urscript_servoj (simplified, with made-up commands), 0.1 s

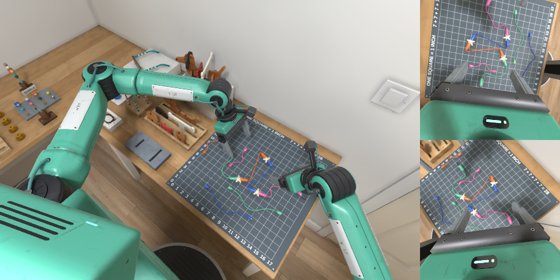R joints 54 41 -49 115 -110 79 -1, 581 -110 948, 28 49 -82, 87 -49 1, 100. L joints 89 40 -90 104 -80 67 -28, 579 83 948, 1 -43 -90, -100 -1 0, 100. Torso joints 590. Base. Camera 183 -135 1637, 41 37 -83, 63 -77 -3
right: servoj([0.9409, 0.7075, -0.8515, 2.0021, -1.9129, 1.3855, -0.0160])
right: rq_move(24)
left: servoj([1.5459, 0.7024, -1.5701, 1.8068, -1.3932, 1.1628, -0.4967])
left: rq_move(24)
set_torso([0.590])
set_base([0.000, 0.000, 0.0000])

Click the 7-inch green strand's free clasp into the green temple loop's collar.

halt
